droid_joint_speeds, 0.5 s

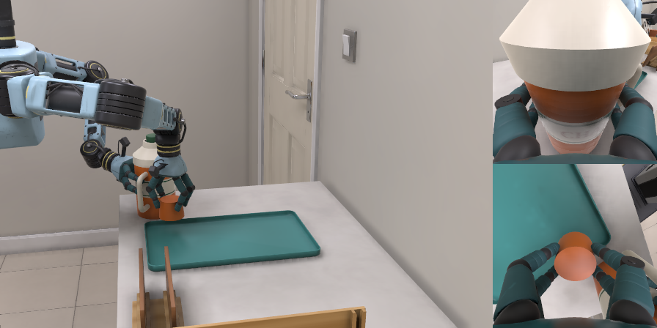R joints 92 52 -112 115 82 -71 -74, 415 -194 84, 0 0 -100, -73 68 0, 42, tips 19 -28 130, 19 30 131, -19 29 131, -19 -29 131. L joints 75 33 -132 118 -53 -53 -146, 402 -37 97, 63 -75 -21, -77 -64 0, 105, tips 19 61 131, 19 -61 131, -19 -60 132, -19 60 131. Torso joints 702. Base. Camera 72 -1599 663, 35 88 -31, 93 -37 0

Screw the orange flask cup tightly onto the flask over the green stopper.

[0.40, 0.08, 0.27, 0.08, 0.47, -0.43, -1.18, 0.75, 0.000, 0.000, 0.000, 0.000, 0.000, 0.000, 0.000, 0.000, 0.000, 0.000, 0.000, 0.000, 0.00, 0.00, 0.00, 0.00, 0.00, 0.00, 0.00, 0.19, 0.000, 0.000, 0.000, 0.000, 0.000, 0.000, 0.000, 0.000, 0.000, 0.000, 0.000, 0.000, -0.001, 0.000, 0.000, 0.000]
